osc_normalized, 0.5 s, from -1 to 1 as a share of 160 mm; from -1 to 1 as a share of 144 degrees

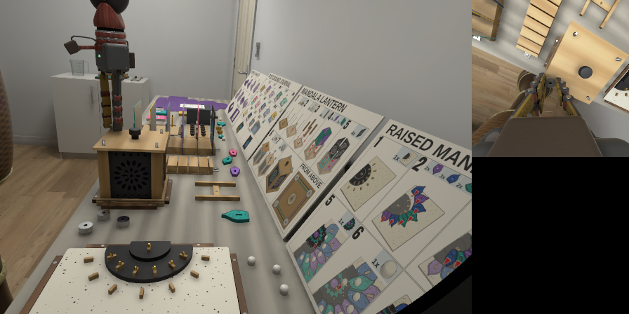R 437 155 163, 0 0 -100, 76 -65 0, 22. Base. Camera 868 -490 359, -18 92 -34, 97 22 9

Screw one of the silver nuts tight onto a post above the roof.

[0.000, 0.000, 0.000, -0.001, 0.000, -0.426, 0.78, 0.000, 0.000, 0.000]
